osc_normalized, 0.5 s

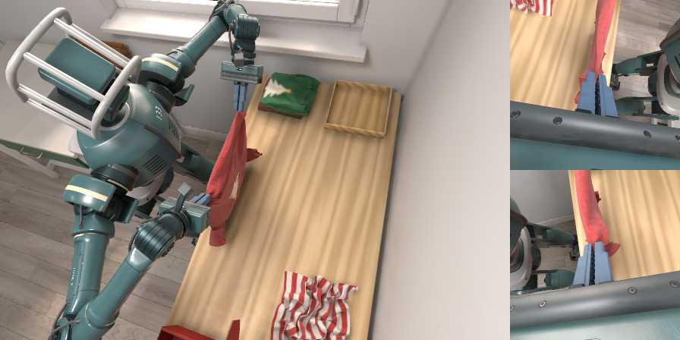R 326 -133 348, 0 68 -73, 100 0 0, 3. L 328 158 358, 0 -70 -72, -100 0 0, 3. Base. Camera 627 -311 1045, -25 37 -89, 94 29 -14

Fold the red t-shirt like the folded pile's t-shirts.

[0.417, 0.013, -0.280, -0.035, -0.003, -0.003, 0.96, 0.443, 0.006, -0.287, 0.031, -0.007, -0.006, 0.95, 0.000, 0.000, 0.000]
